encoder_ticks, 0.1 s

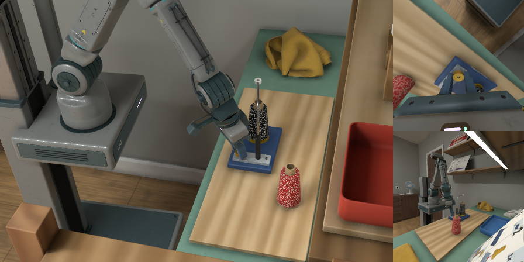R joints 3 26 -20 116 36 37 -88, 525 -113 909, 20 15 -97, -63 78 -1, 26. Torso joints 494. Camera 732 -1210 1945, -21 73 -65, 97 22 -7
2078,2347,1820,3364,2460,2470,1044,26,494

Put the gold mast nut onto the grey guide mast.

1950,2338,1714,3409,2485,2385,1390,20,494
